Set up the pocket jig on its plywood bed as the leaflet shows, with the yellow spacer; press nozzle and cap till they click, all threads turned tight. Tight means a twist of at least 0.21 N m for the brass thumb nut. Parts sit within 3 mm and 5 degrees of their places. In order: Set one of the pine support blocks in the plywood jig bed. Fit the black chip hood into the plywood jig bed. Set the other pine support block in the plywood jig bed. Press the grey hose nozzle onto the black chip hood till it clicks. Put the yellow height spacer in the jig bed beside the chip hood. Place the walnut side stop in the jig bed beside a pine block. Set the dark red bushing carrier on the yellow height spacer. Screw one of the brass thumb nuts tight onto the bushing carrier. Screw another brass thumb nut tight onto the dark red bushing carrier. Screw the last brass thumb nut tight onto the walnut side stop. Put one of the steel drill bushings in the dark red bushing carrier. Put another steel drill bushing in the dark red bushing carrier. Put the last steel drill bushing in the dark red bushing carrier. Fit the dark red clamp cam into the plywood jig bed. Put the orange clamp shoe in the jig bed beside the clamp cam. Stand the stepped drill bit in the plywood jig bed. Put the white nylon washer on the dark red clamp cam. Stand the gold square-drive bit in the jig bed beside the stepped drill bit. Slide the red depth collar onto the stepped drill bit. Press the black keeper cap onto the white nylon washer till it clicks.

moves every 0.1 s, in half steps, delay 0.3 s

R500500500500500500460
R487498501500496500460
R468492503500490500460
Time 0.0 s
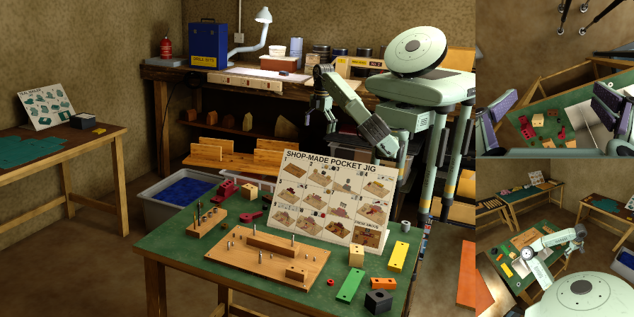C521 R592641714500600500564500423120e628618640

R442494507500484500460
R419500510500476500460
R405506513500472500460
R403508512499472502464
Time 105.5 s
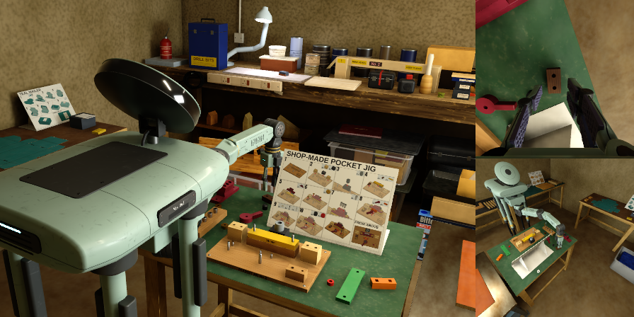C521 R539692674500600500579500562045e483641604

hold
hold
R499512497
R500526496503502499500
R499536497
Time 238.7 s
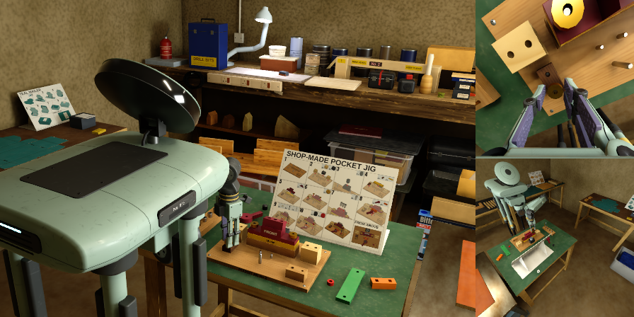C521 R497694575501600500577500436033e407629584

R500500500498394499500e501496498
R500500500500392500500e502500501
R500500500500394500500e502488495
R501500498498396499500e502490495
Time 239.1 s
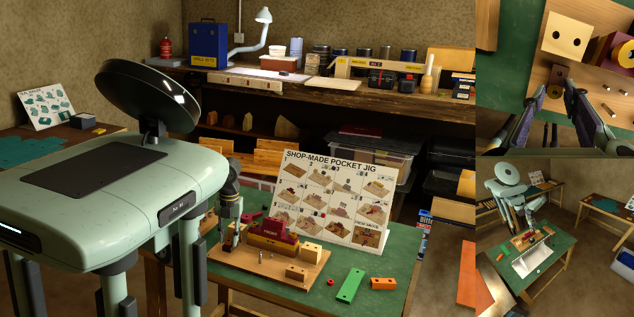C521 R497694575501600500600499499033e407630584

R500500500498402499485e502492496
R500500500500438500500
R500500500500486500500
R500500500500546500500e501530513
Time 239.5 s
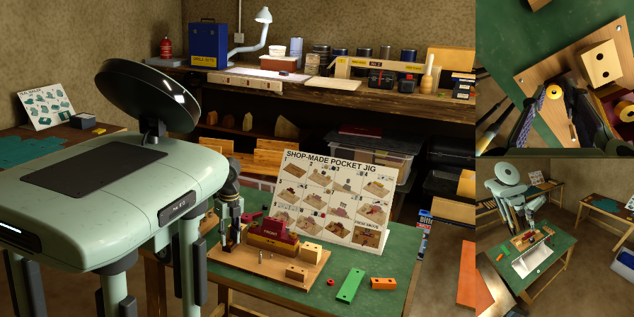C521 R497694575501600500571499570033e407628583

R501500503500590500500
R501500503500610500500
R502500501501612498500
R502500501503612499490e507558523
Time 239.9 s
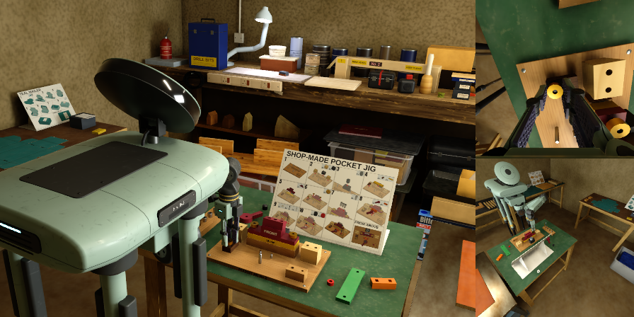C521 R497694575500600500575500566026e407632586

R502500501503614499500
R502500501501612498500
R502500501500612500500e505522509
R502500501500612500500e502514505
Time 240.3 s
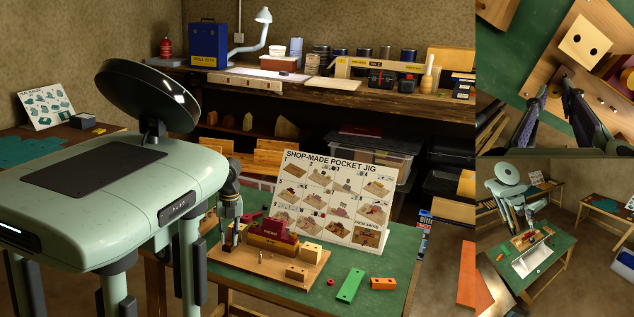C521 R497694575500600500598500480025e408644590

R500500500500610500500e496498498
R500500500500610500500e500500500
R500500500500612500500e496494498
R500500500501612498500e498506499
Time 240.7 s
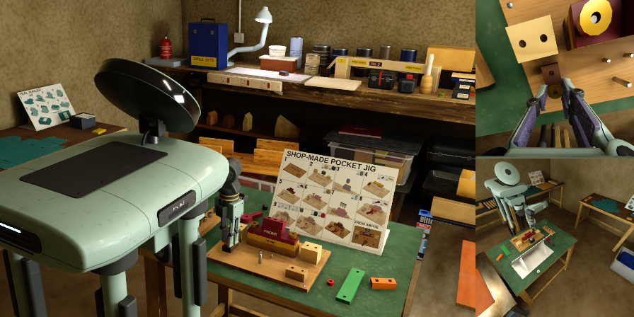C521 R497694575500600500559500419025e409647592

R500500500501610498500e497498497
R500500500500612500500e501508503
R499498502502610501500e498496499
R499498502502610501500e499502502
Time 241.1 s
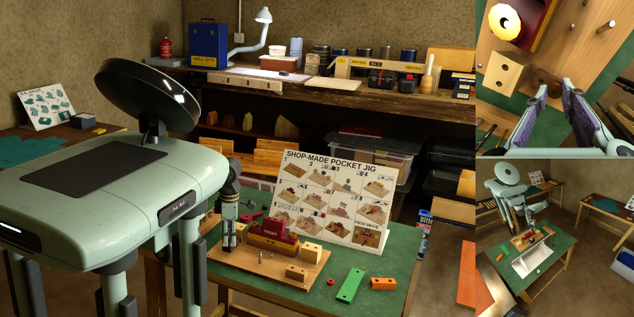C521 R497694575501600500481500402025e409647591

R499498502503610499500e499494497
R499498502503610499500e500502500
R499498502503610499500e497494497
R499498502503612499500e498502499
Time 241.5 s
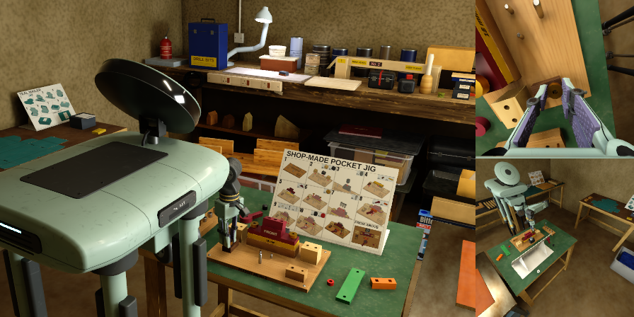C521 R497695575500600499410500457025e409648592

R499498502503612499500e497494497
R501498503501614498500e500504500
R501498503501602498500e495492496
R501498503501566498500e494484493
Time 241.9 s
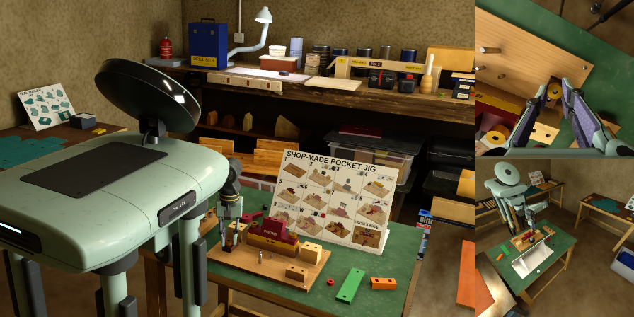C521 R497695575500600500404500528025e409647592

hold
hold
hold
R501498503501498498510
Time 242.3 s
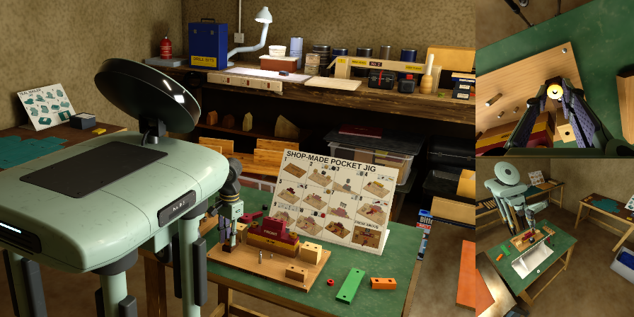C521 R497695575500600500437500577025e409646591

R501498503501488498508
R501498503501452498500
R500500500500416500500
R500500500500398500500
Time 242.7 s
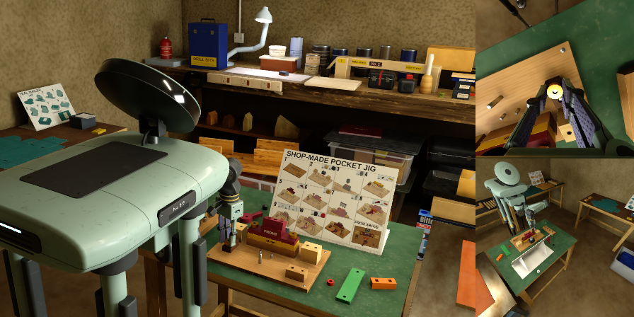C521 R497694575500600500434500575032e409645591

R500500500500394500500
R498500499498392499500e490446474
R500500500498396499500
R500500500500394500500e497474488
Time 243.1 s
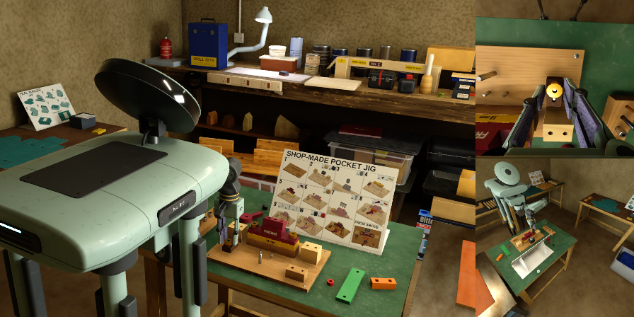C521 R497694575500600500401500515033e408636587

R500500500500396500500e497496497
R500500500500396500500e497506503
R500500500500394500500e500498500
R500500500500392500500e498498499
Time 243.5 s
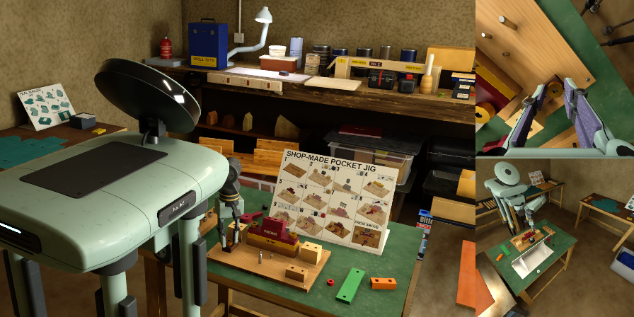C521 R497694575500600500420500441033e407629584

R500500500500394500500e499504502
R500500500500396500500e497502501
R500500500498392499500e499508502
R500500500498392499500e497496497
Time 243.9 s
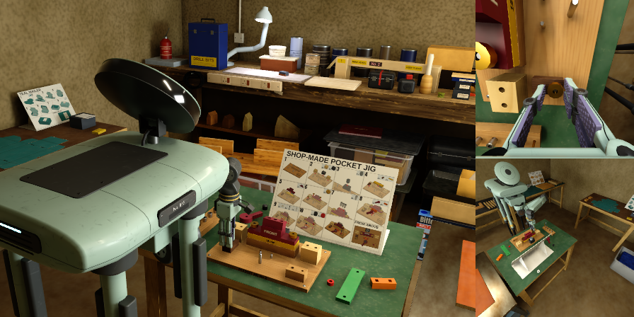C521 R497694575500600500485500401033e407629584

R500500500500396500500e500500500
R500500500500394500500e500500500
R500500500500396500500e501506503
R500500500500396500500e501494498
